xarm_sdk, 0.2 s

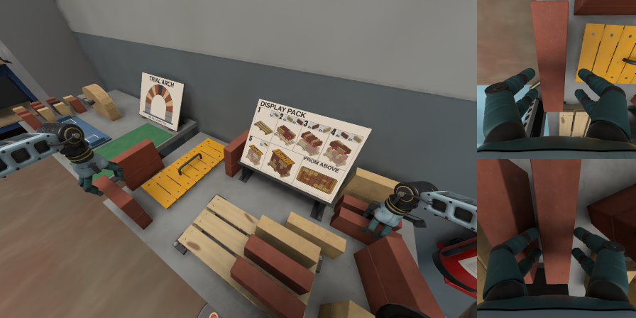R 354 -534 103, 0 0 -100, -79 61 0, 50, tips 19 -33 131, 19 33 131, -19 33 131, -19 -33 131. L 522 455 235, 0 0 -100, 79 -61 0, 62, tips 19 39 131, 19 -39 131, -19 -39 131, -19 39 131. Base. Camera 134 -6 719, 70 -5 -71, -7 -100 0
right.set_servo_cartesian([353.6, -533.7, 102.7, 179.8, 0.1, -127.6])
right.set_gripper_position(377)
right.move_thumb(18.6, -32.8, 130.5)
right.move_index(18.6, 33.0, 130.9)
right.move_middle(-18.6, 33.2, 131.0)
right.move_ring(-18.6, -32.9, 131.1)
left.set_servo_cartesian([522.1, 455.4, 234.7, 179.9, -0.1, 52.4])
left.set_gripper_position(473)
left.move_thumb(18.6, 39.4, 131.4)
left.move_index(18.6, -39.0, 131.1)
left.move_middle(-18.6, -38.8, 131.1)
left.move_ring(-18.6, 38.9, 131.1)
base.move(0.0, 0.0, 0.0)

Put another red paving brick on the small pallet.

right.set_servo_cartesian([353.9, -533.7, 94.5, 180.0, 0.1, -127.5])
right.set_gripper_position(314)
right.move_thumb(18.6, -29.0, 130.5)
right.move_index(18.6, 28.0, 130.9)
right.move_middle(-18.6, 28.2, 131.0)
right.move_ring(-18.6, -27.9, 131.1)
left.set_servo_cartesian([522.2, 455.2, 234.7, 179.9, -0.1, 52.4])
left.set_gripper_position(475)
left.move_index(18.6, -39.2, 131.1)
left.move_middle(-18.6, -39.0, 131.1)
left.move_ring(-18.6, 39.0, 131.1)
